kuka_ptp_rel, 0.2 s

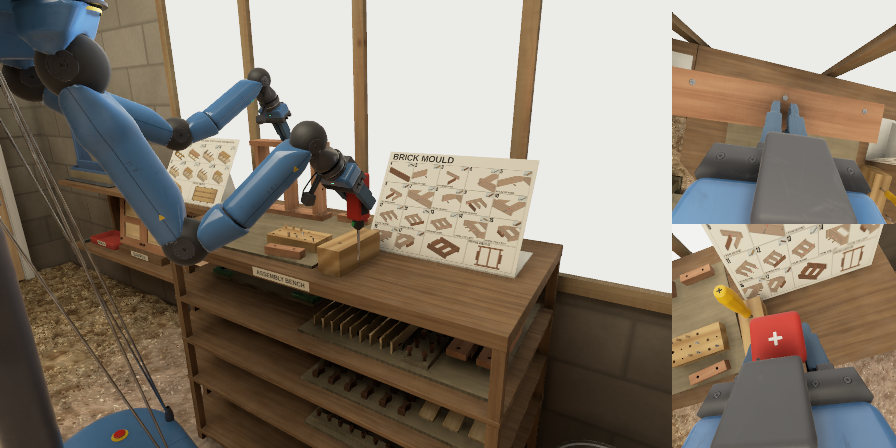R joints 30 17 116 24 -93 -25, 583 -407 200, 70 5 -71, 8 -100 0, 46. L joints -7 57 67 -10 -95 17, 795 173 297, 49 13 -86, 25 -97 0, 12. Torso joints 642. Base. Camera -122 -1107 455, 63 71 -30, 74 -67 -3

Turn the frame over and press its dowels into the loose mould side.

R: PTP_REL {A1 -0.27, A2 0.25, A3 -0.60, A4 -0.26, A5 0.24, A6 0.03}
R: GRIP(36.5)
L: PTP_REL {A1 0.05, A2 -0.36, A3 -1.93, A4 0.08, A5 2.09, A6 0.36}
